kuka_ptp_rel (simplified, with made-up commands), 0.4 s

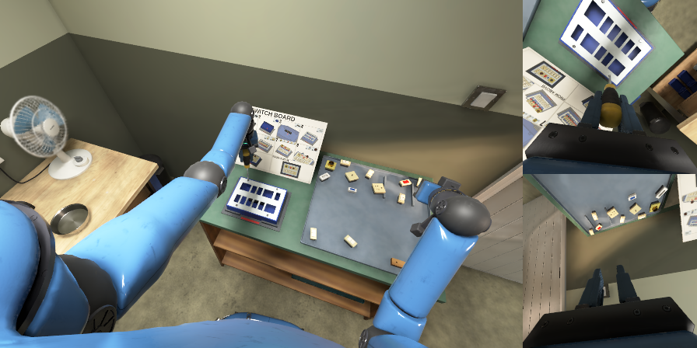R joints 18 5 133 0 -87 0, 542 -359 410, 75 -23 -62, 29 96 0, 26. L joints -1 51 37 0 -88 23, 700 208 219, 0 0 -100, -38 92 0, 30. Torso joints 827. Base. Camera 102 16 945, 58 13 -80, 21 -98 0

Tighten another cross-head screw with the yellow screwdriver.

R: PTP_REL {A1 -0.12, A2 0.11, A3 -0.16, A4 -0.12, A5 0.01, A6 0.06}
L: PTP_REL {A1 -0.15, A2 1.16, A3 -2.99, A4 -0.01, A5 1.54, A6 -28.36}
L: GRIP(0.3)
